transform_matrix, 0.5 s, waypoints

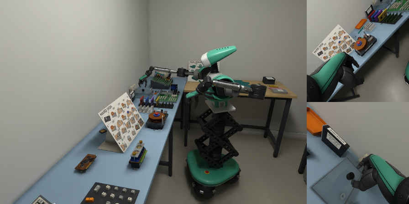R 690 -462 121, 0 0 -100, 100 -2 0, 25, tips 15 19 124, 15 75 125, 6 43 74, -10 40 66, -22 39 60. L 330 403 224, -1 0 -100, -87 50 1, 21, tips 15 -22 125, 15 -72 126, 7 -43 74, -10 -40 66, -21 -39 60. Base. Camera 619 1650 762, -2 -93 -37, -100 3 -2
right matrix: 0.019 1.000 -0.002 0.690 1.000 -0.019 0.003 -0.462 0.003 -0.002 -1.000 0.121; gripper: 0.025; thumb: 0.015 0.019 0.124; index: 0.015 0.075 0.125; middle: 0.006 0.043 0.074; ring: -0.010 0.040 0.066; little: -0.022 0.039 0.060
left matrix: -0.501 -0.866 -0.009 0.330 -0.866 0.501 -0.005 0.403 0.008 0.005 -1.000 0.224; gripper: 0.021; thumb: 0.015 -0.022 0.125; index: 0.015 -0.072 0.126; middle: 0.007 -0.043 0.074; ring: -0.010 -0.040 0.066; little: -0.021 -0.039 0.060
base: 0.000 0.000 0.000

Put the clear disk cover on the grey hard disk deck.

right matrix: 0.019 1.000 -0.002 0.689 1.000 -0.019 0.003 -0.460 0.003 -0.002 -1.000 0.082
left little: -0.021 -0.039 0.059
